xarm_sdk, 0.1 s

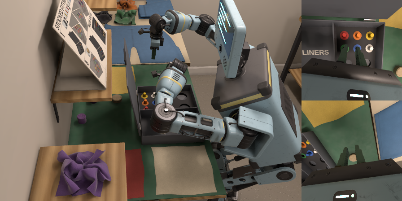R 586 -268 142, 6 1 -100, 20 -98 0, 22. L 501 11 92, 43 5 -90, 12 -99 0, 24. Base. Camera 284 1167 1126, 15 -73 -67, -97 -24 3
right.set_servo_cartesian([586.0, -267.6, 141.6, 180.0, -3.3, 11.4])
right.set_gripper_position(168)
left.set_servo_cartesian([500.7, 11.1, 92.4, 179.7, -25.6, 7.2])
left.set_gripper_position(185)
base.move(0.0, 0.0, 0.0)

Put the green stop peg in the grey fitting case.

right.set_servo_cartesian([586.2, -267.6, 141.2, 180.0, -3.3, 11.4])
left.set_servo_cartesian([493.7, 35.5, 95.4, 179.8, -25.5, 7.3])
base.move(0.0, -0.2, 0.0)
